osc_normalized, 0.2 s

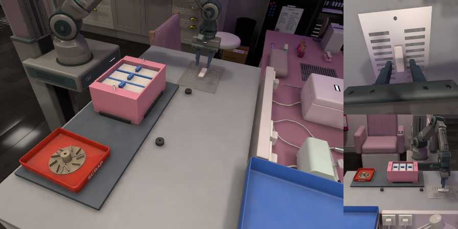R 638 140 925, -1 0 -100, -100 1 1, 40. Base. Camera 803 -760 1399, -24 72 -65, 94 35 5

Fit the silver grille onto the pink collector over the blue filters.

[0.021, 0.031, -0.020, -0.005, -0.002, 0.006, 0.28, 0.000, 0.000, 0.000]
